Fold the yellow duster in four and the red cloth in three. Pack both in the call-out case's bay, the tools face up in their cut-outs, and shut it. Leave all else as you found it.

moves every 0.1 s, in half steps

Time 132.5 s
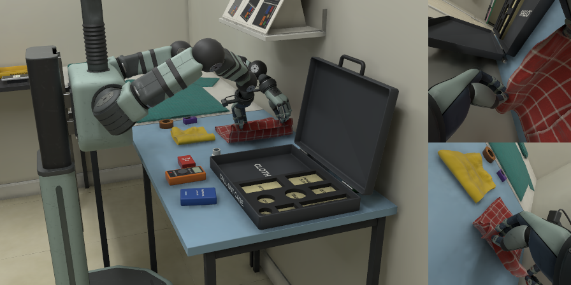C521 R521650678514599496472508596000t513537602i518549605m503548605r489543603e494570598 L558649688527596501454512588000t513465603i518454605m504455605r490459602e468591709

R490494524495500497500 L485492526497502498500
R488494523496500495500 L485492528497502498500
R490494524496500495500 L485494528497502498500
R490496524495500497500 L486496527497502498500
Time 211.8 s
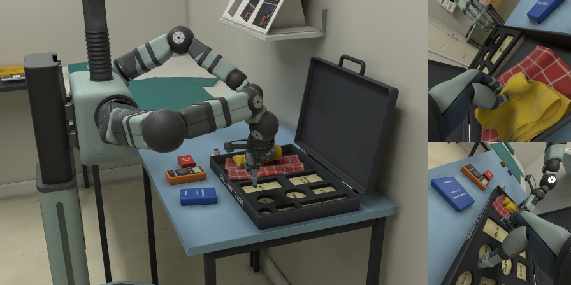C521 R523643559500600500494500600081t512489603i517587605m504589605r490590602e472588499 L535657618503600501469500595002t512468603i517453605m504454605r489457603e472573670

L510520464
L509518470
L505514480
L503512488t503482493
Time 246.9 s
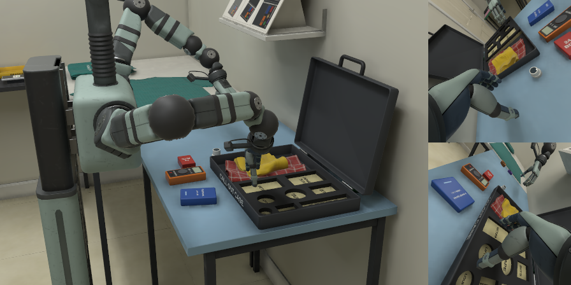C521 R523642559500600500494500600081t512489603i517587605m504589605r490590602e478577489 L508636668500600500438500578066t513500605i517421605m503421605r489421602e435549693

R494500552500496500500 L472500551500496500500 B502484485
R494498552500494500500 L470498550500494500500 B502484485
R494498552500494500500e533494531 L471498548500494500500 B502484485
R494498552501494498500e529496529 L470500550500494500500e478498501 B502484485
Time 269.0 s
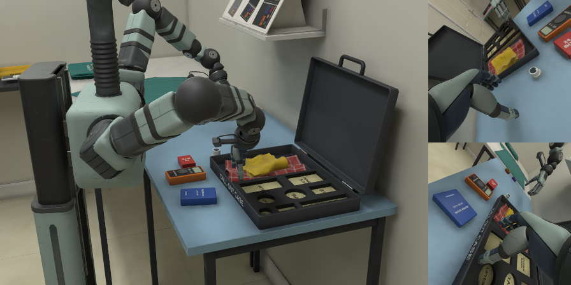C521 R512643569498600499486500599076t513495605i517583606m504584605r490584602e491568484 L508636668500600500439500579066t513500605i517421605m503421605r489421602e447546665

R439502555501488503500t500500499i500500499
R438502556502488501500t500499500i500501500m499499500
R440502557500488500500t500496499
R440504557499490502500m500499500
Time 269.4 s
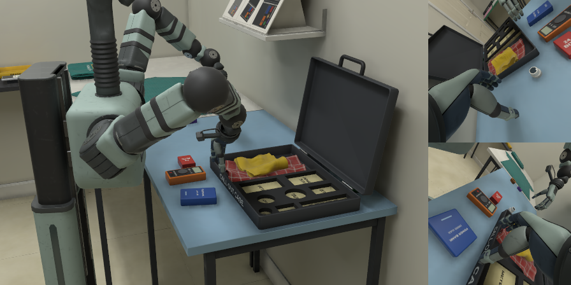C521 R499643582497600499478501597076t512495605i517584606m503584605r490584602e494565494 L508636668500600500439500579066t513500605i517421605m503421605r489421602e447546665

R442508558501492503500e522502553
R443512557502494501500e522506557
R446516556502494501500e518504564
R446520556500494500500e516506570
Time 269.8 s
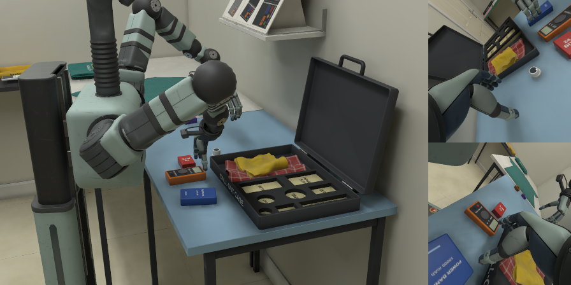C521 R486647595496600499473500596076t512495605i517584606m504584605r490584602e498565507 L508636668500600500439500579066t513500605i517421605m503421605r489421602e447546665

R447522557500494500500
R453522551
R461520542502498501500
R470516531502498501500
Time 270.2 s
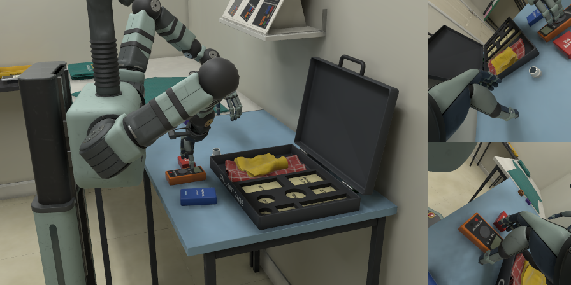C521 R477652606495600498470500595076t512495605i517584606m504584605r490584602e501567522 L508636668500600500439500579066t513500605i517421605m503421605r489421602e447546665

R480512521500498500500
R489506510
hold
hold
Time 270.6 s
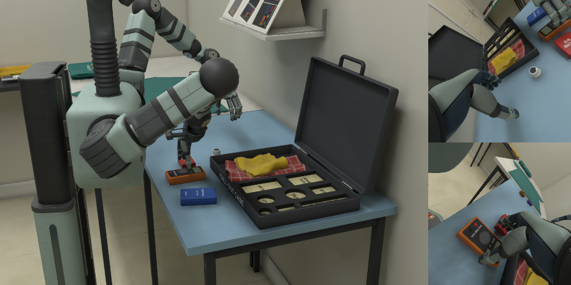C521 R475653608495600498469500595076t512495605i517584606m504584605r490584602e501568527 L508636668500600500439500579066t513500605i517421605m503421605r489421602e447546664

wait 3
R498498496
hold
hold
R499500497
hold
hold
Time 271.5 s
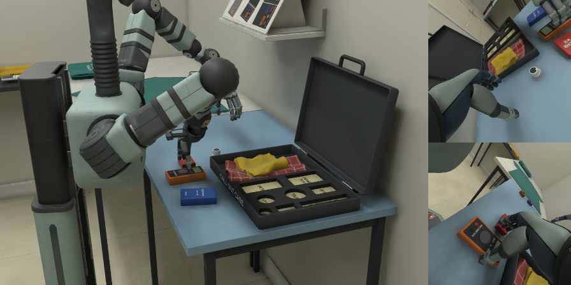C521 R475653608495600498469500595076t512495605i517584606m504584605r490584602e501568526 L508636668500600500439500579066t513500605i517421605m503421605r489421602e447546665

R498504499
R497510498
R497518498
R496524500
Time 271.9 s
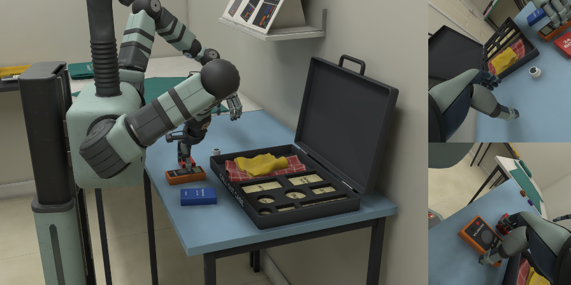C521 R475655608495600498469500595076t512495605i517584606m504584605r490584602e501570527 L508636668500600500439500579066t513500605i517421605m503421605r489421602e447546665

R496524500
R497520498
R497516498
R497510498
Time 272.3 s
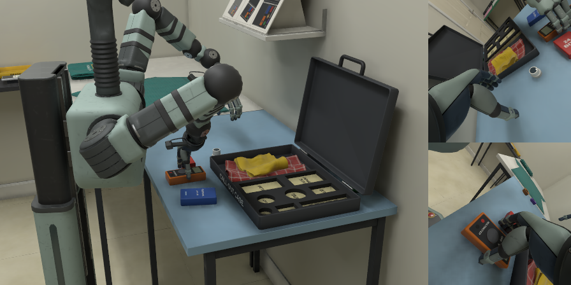C521 R474660608495600498469500595076t512495605i517584606m504584605r490584602e503573529 L508636668500600500439500579066t513500605i517421605m503421605r489421602e447546665

R498504499
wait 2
Rt500501500m500499500r500498500
Rt500505500i500496500m500495500r500495500
Rr500495500
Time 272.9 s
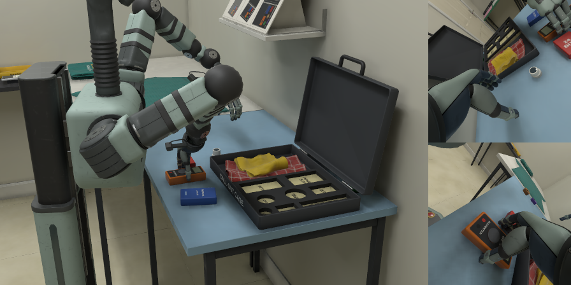C521 R474661608495600498469500595073t512497605i517583606m504582605r490582602e503573529 L508636668500600500439500579066t513500605i517421605m503421605r489421602e447546665

Rt500504500m500495500r500495500
Rt500504500i500497500m500495500r500495500
Rt500504500m500495500r500495500
Rt500504500i500497500m500495500r500495500
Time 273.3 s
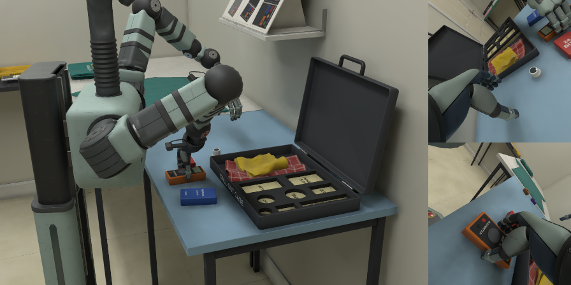C521 R474661608495600498469500595062t513502605i517578606m504575605r490575602e503573529 L508636668500600500439500579066t513500605i517421605m503421605r489421602e447546665

Rt500504500m500495500r500495500
Rt500504500i500498500m500495500r500495500
Rt500499500i500497500m499500500r499500500
Rm500501500
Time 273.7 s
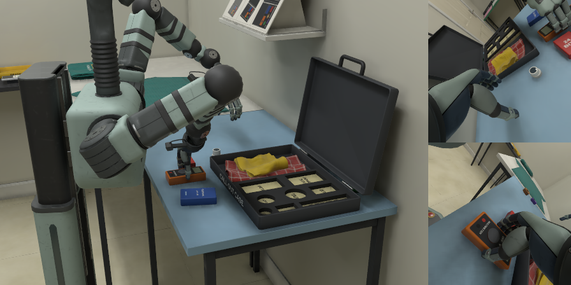C521 R474661608495600498469500595058t513503605i517575606m503572606r489572602e503573529 L508636668500600500439500579066t513500605i517421605m503421605r489421602e447546665

Rr500501500
Ri500497500
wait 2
Ri500497500
Rt500510500m500497499r500499500
Rt501521499i500491499m500494499r500497500
Rt502530496i500485499m500491499r500496500
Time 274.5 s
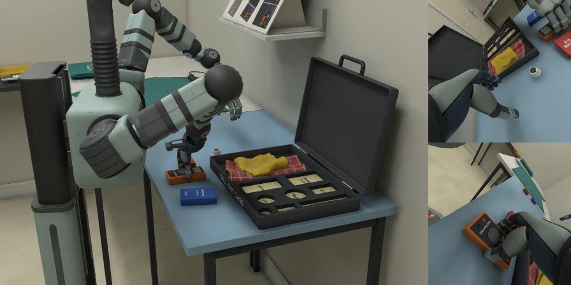C521 R474661608495600498469500595053t513506605i517571606m504572605r490572602e503573529 L508636668500600500439500579066t513500605i517421605m503421605r489421602e447546665

Ri500485498r500496500
Rt501529495i500483498m500489499r500495500
hold
Rm500490498
R498496499
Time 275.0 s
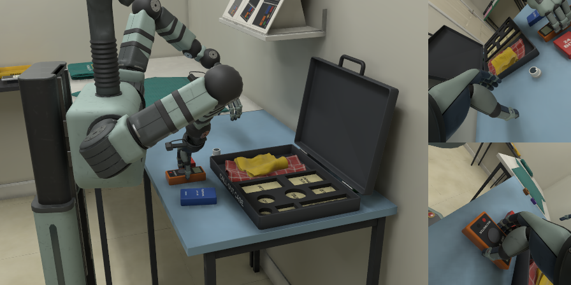C521 R474661608495600498469500595052t513506605i517571606m503571605r489571602e503573529 L508636668500600500439500579066t513500605i517421605m503421605r489421602e447546665

R498484499
R499470497
R501452494
R506440490
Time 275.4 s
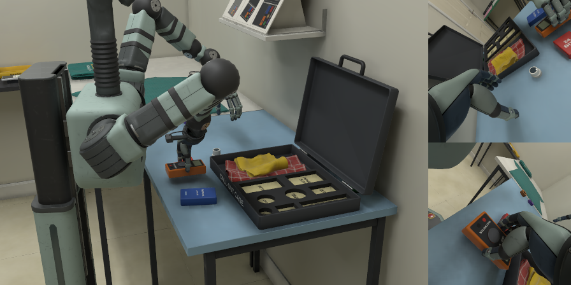C521 R475653607495600498469500595052t513506605i517571606m503571605r489571602e501569527 L508636668500600500439500579066t513500605i517421605m503421605r489421602e447546665

R521444485e490478462
R537456478
R548474470500498500500
R553492469
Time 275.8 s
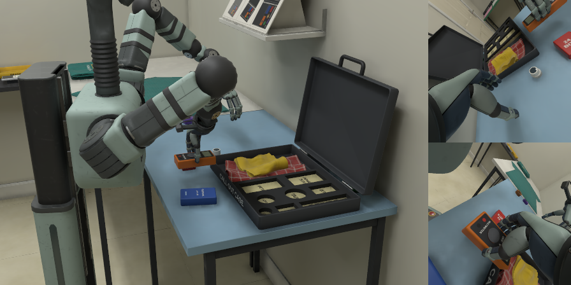C521 R484645602495600498469500595052t513506605i517571606m503571605r489571602e499565518 L508636668500600500439500579066t513500605i517421605m503421605r489421602e447546665

R556498468
R554498467
R554498467500498500500
R556500468
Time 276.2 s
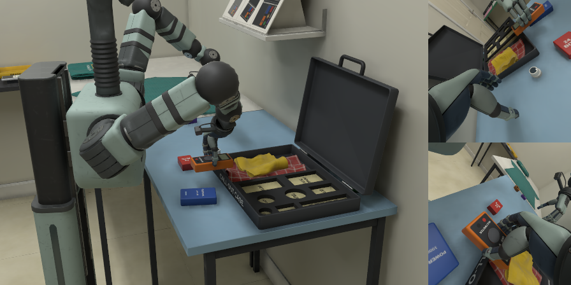C521 R497646596495600498468500595052t513506605i517571606m503571605r489571602e500567510 L508636668500600500439500579066t513500605i517421605m503421605r489421602e447546665

R557500467t499529495
R556498468
R556498468
R554498467500498500500
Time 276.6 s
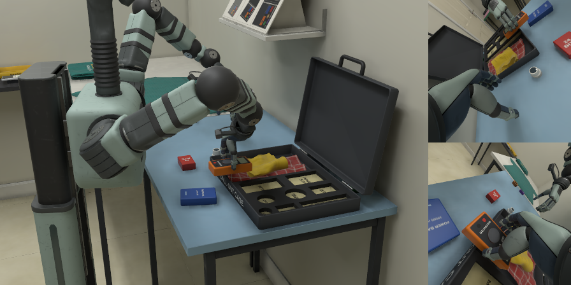C521 R510646589495600498467500595052t513506605i517571606m503571605r489571602e500568506 L508636668500600500439500579066t513500605i517421605m503421605r489421602e447546665

R556498468
R556498468
R556498468
R555500470
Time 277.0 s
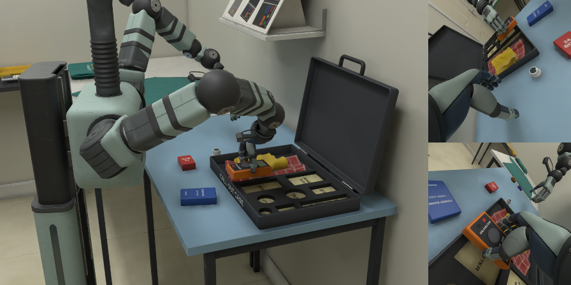C521 R523646582495600498467500594052t513506605i517571606m503571605r489571602e500570504 L508636668500600500439500579066t513500605i517421605m503421605r489421602e447546665

R545510476e512520500
R533518480
R521520485
R512516491
